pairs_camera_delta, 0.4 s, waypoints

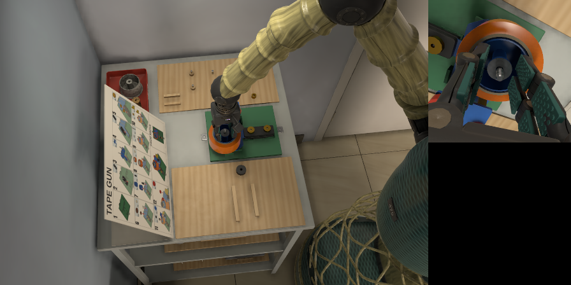R 35 -39 1366, 1 46 89, -97 22 -11, 36. Base. Camera 1286, -1 -46 -89

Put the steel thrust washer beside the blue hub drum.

position x=+0 y=-5 z=-9 rotation rx=+0.0 ry=+0.1 rz=+0.2 | base forward=+0 left=+0 turn_left=+0.0
